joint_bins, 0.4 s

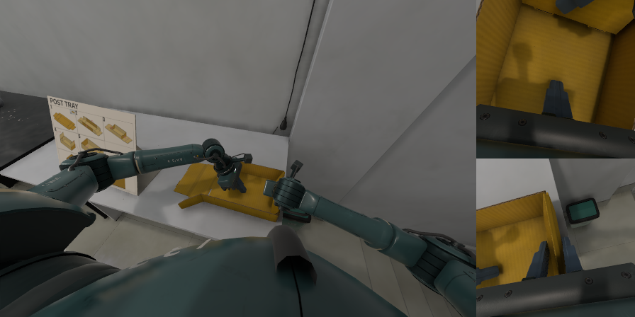R joints 45 24 -76 112 -164 92 80, 446 -48 39, 57 -1 -82, -5 -100 -2, 23. L joints 53 41 -75 99 -102 62 -38, 433 85 18, 1 -47 -88, -100 -2 -1, 0. Torso joints 336. Base. Camera 105 20 535, 67 17 -72, 25 -97 0

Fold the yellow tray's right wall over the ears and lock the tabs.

140 129 103 118 129 114 146 33 128 128 128 127 129 128 127 0 128 128 128 128
